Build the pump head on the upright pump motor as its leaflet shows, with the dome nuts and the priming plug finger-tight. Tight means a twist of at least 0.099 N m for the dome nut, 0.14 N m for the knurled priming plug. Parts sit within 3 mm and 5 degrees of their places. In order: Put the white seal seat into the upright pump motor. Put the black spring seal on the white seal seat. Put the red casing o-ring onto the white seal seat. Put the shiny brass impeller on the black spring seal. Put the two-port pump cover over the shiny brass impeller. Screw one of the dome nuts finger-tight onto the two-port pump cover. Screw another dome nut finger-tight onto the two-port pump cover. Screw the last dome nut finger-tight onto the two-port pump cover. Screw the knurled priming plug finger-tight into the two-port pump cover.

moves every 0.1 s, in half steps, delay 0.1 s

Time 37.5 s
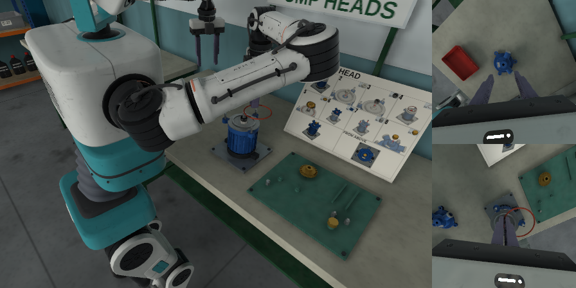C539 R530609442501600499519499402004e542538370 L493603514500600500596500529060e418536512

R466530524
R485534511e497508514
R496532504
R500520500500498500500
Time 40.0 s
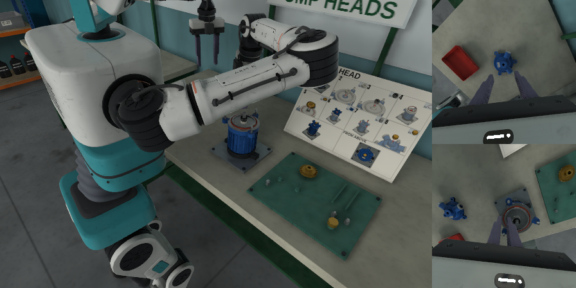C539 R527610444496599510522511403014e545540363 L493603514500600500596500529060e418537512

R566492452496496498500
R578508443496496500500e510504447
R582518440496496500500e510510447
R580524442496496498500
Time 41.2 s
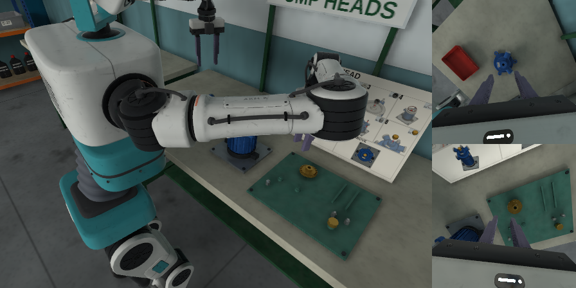C539 R574633409499600501530501405036e549553339 L493603514500600500596500529060e418536512

R542554471498498498500
R523546484
R508536495
R502520498
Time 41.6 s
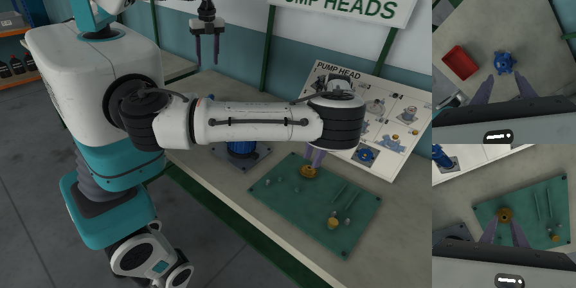C539 R580643405499600500531500405036e549558339 L493603514500600500596500529060e418536512

hold
hold
R500514500
R500528500
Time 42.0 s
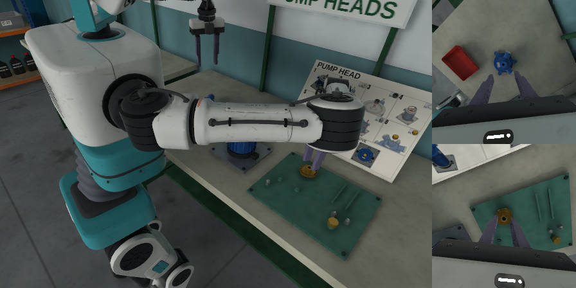C539 R580645405500600500531500405036e549558339 L493603514500600500596500529060e418536512

R500530500
R500522502
R500512500
R500504500
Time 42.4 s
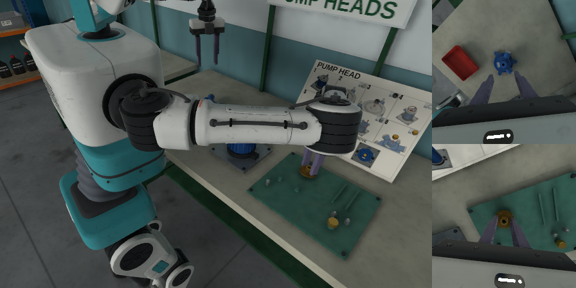C539 R580650405500600500531500405036e549560340 L493603514500600500596500529060e418536512

hold
R500500500500502500464
hold
hold
hold
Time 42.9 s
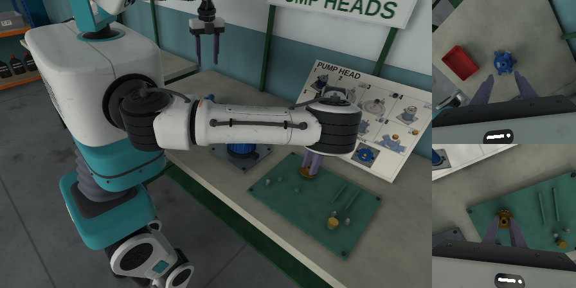C539 R580650405500600500530500405022e549561340 L493603514500600500596500529060e418536512

hold
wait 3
R498476502
R494450504
R477428512500508500500
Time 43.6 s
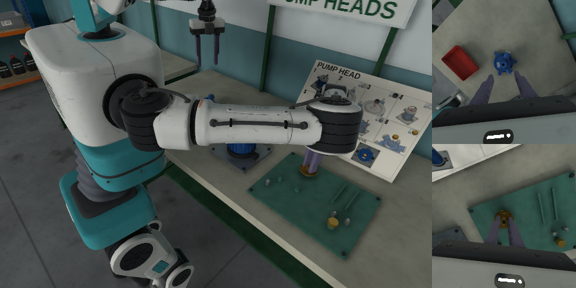C539 R579645405500600500530500405022e549559339 L494603514500600500596500529060e418536512

R460420523500514500500
R448420530500520500500
R437424536500526500500e495458510
R433428537500528500500
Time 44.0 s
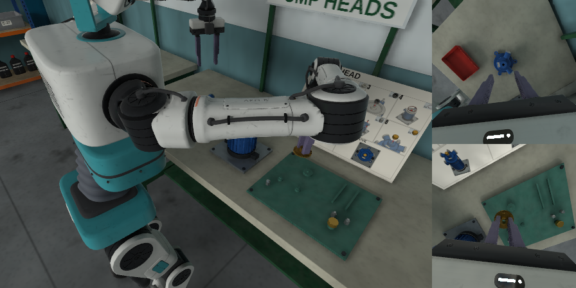C539 R571630410501600500518500402022e549553338 L493603514500600500596500529060e418536512

R431432539500526502500
R429436539500528502500
R427440543500528502500
R423448545500528502500
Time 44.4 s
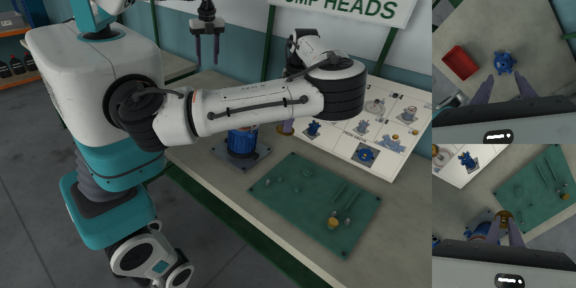C539 R553614420500600500495500400022e547543345 L493603514500600500596500529060e418537512

R419456546500526500500e489464543
R417466546500526500500e487464549
R416474548500526502500e486472551
R425486543502518502500e487480549
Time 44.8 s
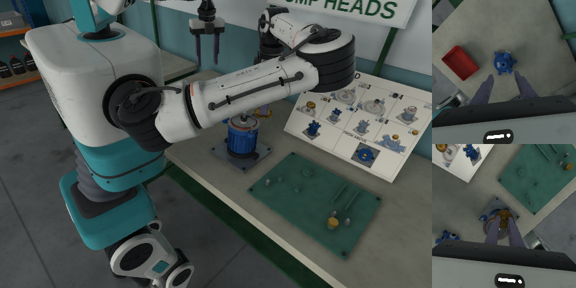C539 R535606430500600499475499403022e545536356 L493603514500600500596500529060e418536512

R437496536502510500500
R460512521
R481522511500502500500
hold
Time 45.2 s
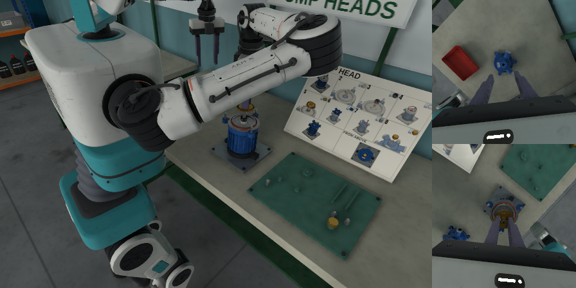C539 R526608435501600500470500405022e543535363 L493603514500600500596500529060e418537512

R500504502
R500500500
hold
hold
R502502498
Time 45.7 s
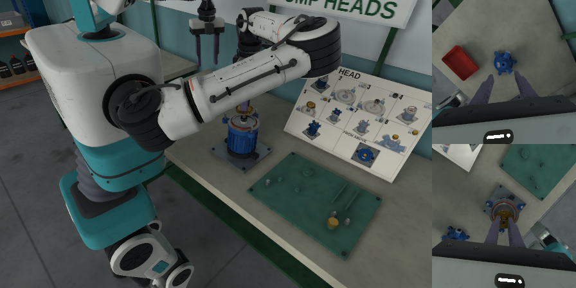C539 R526609436500600500470500405022e543535363 L493603514500600500596500529060e418537512

R502506498500500502500
R502508498
R500508500
R500508500
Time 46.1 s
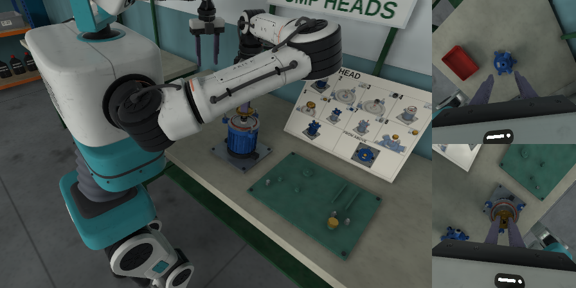C539 R526610435500600500470500405022e544536362 L493603514500600500596500529060e418537512

R500510500
R500510500
R500510500
R500510500
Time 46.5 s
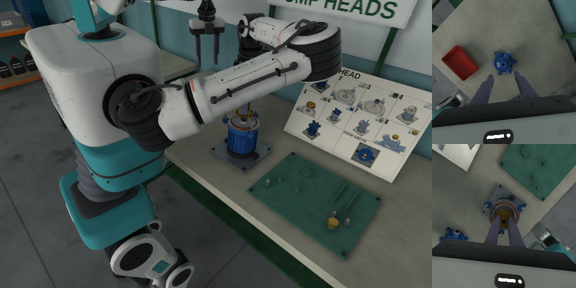C539 R526613435500600500470500405022e544538363 L493603514500600500596500529060e418537512

R500510500
R500510500
R500508500
R500506500
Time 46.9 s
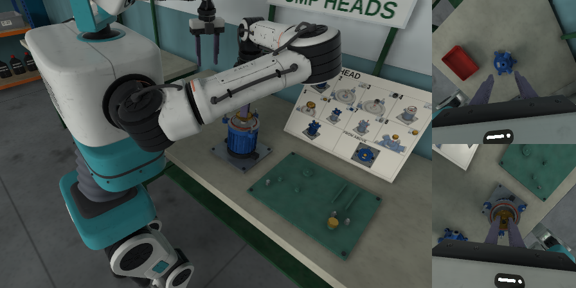C539 R526615435500600500470500405022e544539363 L493603514500600500596500529060e418537512

hold
hold
R500502500500500500511
hold
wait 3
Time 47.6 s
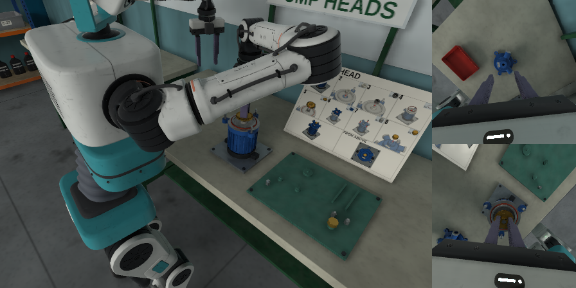C539 R526615435500600500470500405032e544539363 L493603514500600500596500529060e418537512

hold
R500488498 L500510500
R502464496 L500532500
R513452483 L498556500
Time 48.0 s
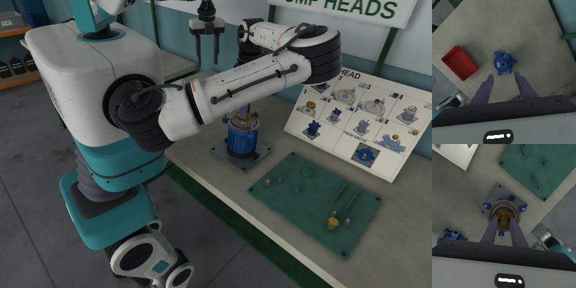C539 R526615435500600500470500405033e544539363 L493604514500600500596500529060e418537512

R531454464 L498574500
R550468441500498500494 L498584498
R563482426500496500500e508502418 L498588498
R568492421500496500500e504508414 L498584498
